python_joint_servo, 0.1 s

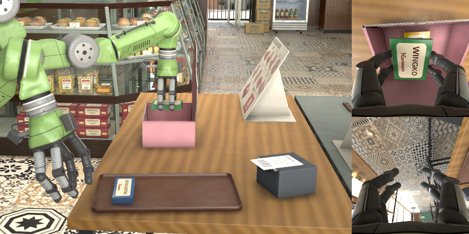R joints 7 -27 78 76 132 136 33, 509 -238 162, 35 0 -94, 0 100 1, 48, tips 18 -31 147, 18 32 146, -18 32 146, -18 -31 147. L joints 47 21 59 27 52 -137 -73, 448 587 122, 0 -1 -100, -21 98 -1, 74, tips 19 46 147, 18 -44 146, -18 -44 146, -18 46 147. Torso joints 685. Base. Camera 964 -1129 571, -26 93 -27, 96 27 0
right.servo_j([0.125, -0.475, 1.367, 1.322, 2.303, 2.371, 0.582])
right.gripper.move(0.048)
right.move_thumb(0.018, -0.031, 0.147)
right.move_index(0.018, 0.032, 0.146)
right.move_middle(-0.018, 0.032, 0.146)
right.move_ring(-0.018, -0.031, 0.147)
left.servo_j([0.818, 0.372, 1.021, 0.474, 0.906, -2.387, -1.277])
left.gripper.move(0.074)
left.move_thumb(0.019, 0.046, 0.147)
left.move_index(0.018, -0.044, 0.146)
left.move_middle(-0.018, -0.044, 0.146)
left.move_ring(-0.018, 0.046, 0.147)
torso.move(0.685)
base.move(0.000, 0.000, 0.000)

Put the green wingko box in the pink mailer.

right.servo_j([0.128, -0.476, 1.380, 1.315, 2.298, 2.380, 0.576])
right.gripper.move(0.047)
right.move_thumb(0.018, -0.031, 0.146)
right.move_middle(-0.018, 0.031, 0.146)
right.move_ring(-0.018, -0.031, 0.146)
left.servo_j([0.851, 0.443, 0.966, 0.449, 0.885, -2.363, -1.259])
left.gripper.move(0.059)
left.move_thumb(0.019, 0.035, 0.146)
left.move_index(0.018, -0.028, 0.144)
left.move_middle(-0.018, -0.027, 0.145)
left.move_ring(-0.018, 0.029, 0.145)
torso.move(0.681)
